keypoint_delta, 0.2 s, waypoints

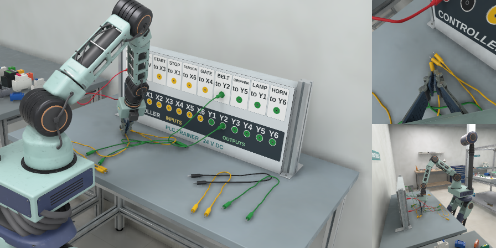R -201 771 1626, -21 87 46, 91 1 41, 3. Base. Camera 796, 2 41 91, 100 -6 0

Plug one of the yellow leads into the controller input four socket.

R500499500504500502496500498 B500500500
